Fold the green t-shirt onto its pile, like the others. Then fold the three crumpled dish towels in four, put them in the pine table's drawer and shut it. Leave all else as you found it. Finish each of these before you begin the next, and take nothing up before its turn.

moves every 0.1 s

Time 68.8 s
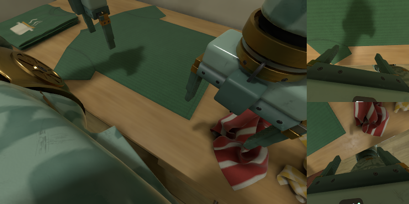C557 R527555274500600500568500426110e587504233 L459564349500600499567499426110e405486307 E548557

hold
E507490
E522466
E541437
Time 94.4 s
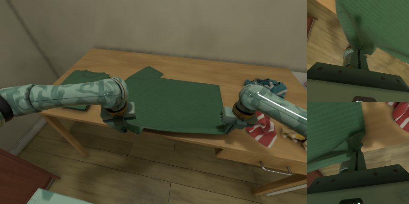C548 R581633324500600500598500479003e615569260 L470619323498599514599500513004e399564303 E512548

R498500490 B511500499
R498500489 B511500499
R498499488 B512500500
R497499487 B513500500
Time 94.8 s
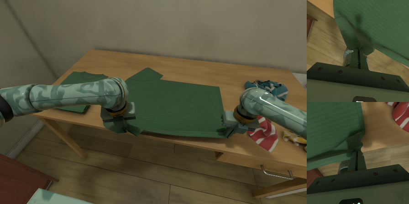C548 R580633319500600500598500479003e617569258 L470619323498599514599500513004e399564303 E512548

R497500487 B513500500
R497500486 B514500500
R497499485 B515500500
R497499484 B516501500
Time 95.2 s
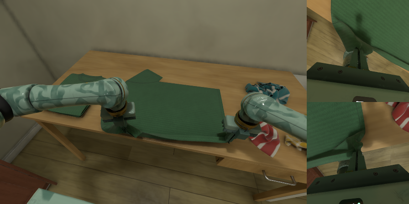C548 R579633313500600500598500479003e619569254 L470619323498599514599500513004e399564303 E512548

R496500484 B516501500
R496500484 B516500499
R497500483 B516500499
R497500483 B517500500
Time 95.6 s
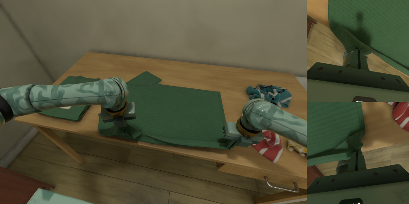C548 R577633306500600500598500479003e622568250 L470619323498599514599500513004e399564303 E512548

R496500483 B518500500
R496499483 B518500500
R497499483 B517500500
R496500482 B517500500
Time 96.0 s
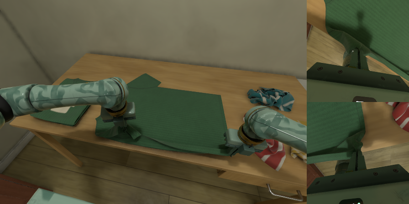C548 R576633299500600500598500479003e624568246 L470619323498599514599500513004e399564303 E512548

R496500482 B518500499
R496500483 B518500499
R496500484 B517500500
R496500483 B517500500
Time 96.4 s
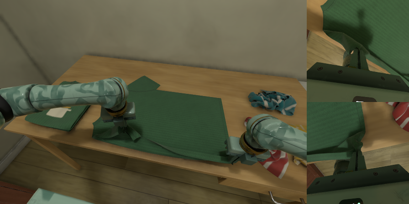C548 R574633292500600500598500479003e626567243 L470620323498599514599500513004e399564303 E512548

R496499483 B517500500
R497499484 B516501500
R497500485 B516501500
R496500484 B515500499
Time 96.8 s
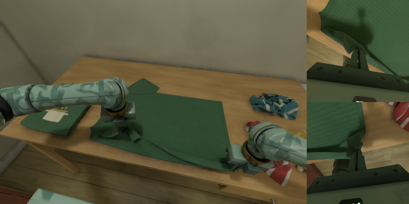C548 R572633285500600500598500479003e627567239 L470619323498599514599500513004e399564303 E512548

R497500485 B515500499
R498500485 B514500500
R497499487 B514500500
R497499488 B513500500
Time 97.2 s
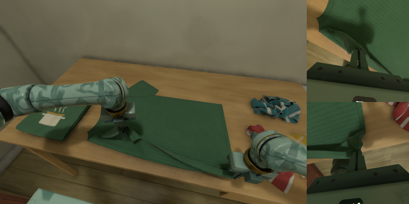C548 R571633279500600500598500479003e628567236 L470619323498599514599500513004e399564303 E512548

R498500488 B512500500
R498500488 B511500500
R498499489 B510500500
R498499491 B509500500
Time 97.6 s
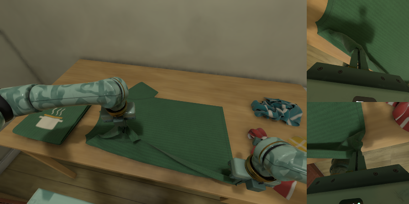C548 R570633275500600500598500479003e629566234 L470619323498599514599500513004e399564303 E512548

R498500492 B509500500
R498500492500499500500 B508500500
R498500493 B506500499
R499500494 B505500499
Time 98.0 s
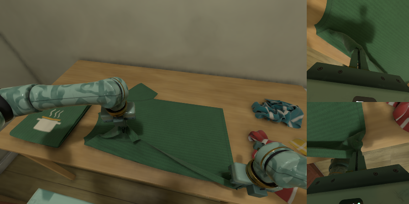C548 R570633272500600500598500479003e630566233 L470619323498599514599500513004e399564303 E512548

R499500495 B504500500
R499499497 B503500500
R500499498 B502500500
hold
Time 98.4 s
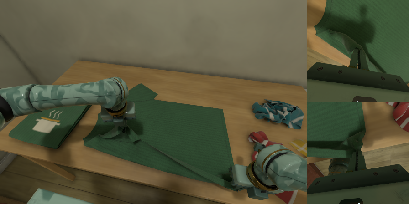C548 R569633270500600500598500479003e630566232 L470619323498599514599500513004e399564304 E512548

R500500499
hold
hold
hold
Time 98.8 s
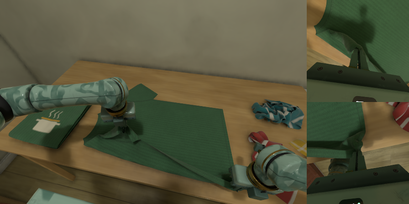C548 R569633270500600500598500479003e630566232 L470619323498599514599500513004e399564304 E512548

R502502507497500500500 L500508507496507500500
R503504515493500501500 L501515514492513499500
R504504519491500502500 L501519518490515499500
R504504518492500502500 L501518517490516500500
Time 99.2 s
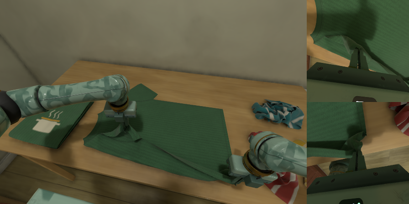C548 R570635275498600491598500479003e628567237 L471625328500600504600500498004e401567304 E512548

R504505516492500502500 L501517515491515500500
R504506515492500501500 L502516514491515501500
R504506515492501501500 L501516514491515502500
R504506515492500502500 L501515514492514502500
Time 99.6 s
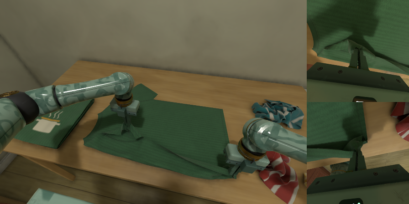C548 R572637283495597478598500479003e625569244 L471633335497599488596500473004e408570306 E512548

R504507514491500502500 L501514513493513502500
R503507512491500501500 L501513512493513503500
R503508511492500501500 L502513512493513503500
R503508512492500502500 L502513512493513504500
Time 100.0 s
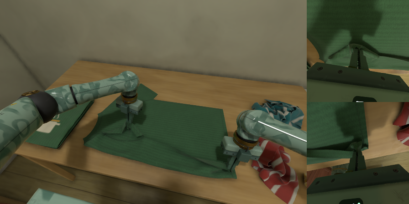C548 R574641289493593465598500479003e621570251 L472639341490597479589500455004e419573309 E512548

R503509511491500502500 L501513511493513504500
R504509510491500501500 L501512511494512504500
R504509510491500501500 L501511511494512504500
R503510510491500502500 L502511510495512505500
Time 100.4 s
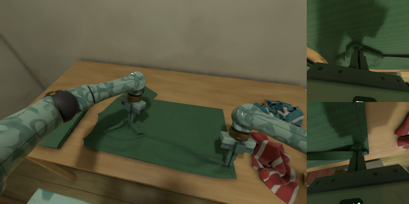C548 R575645293490587452598500479003e615573258 L473645346479594471580499440004e433574311 E512548

R503511509491500502500 L502510509495512505500
R503510507492500501500 L502509508496511505500
R502506504495500500500 L501505505498506503500
hold
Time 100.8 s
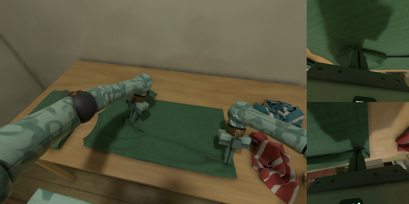C548 R576648296488582444598500479003e608575265 L473648348471591469572500431004e446575311 E512548

hold
L500500500
hold
hold
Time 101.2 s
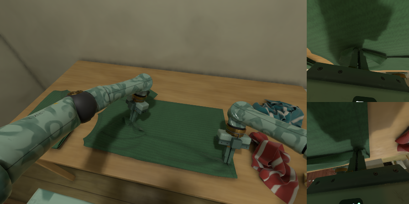C548 R576648296488582444598500479003e608575265 L473648349471591470572500431004e446575311 E512548

hold
hold
R500500500500500500512 L500500500500500500512
R501500500500500500525 L500500500500500500524
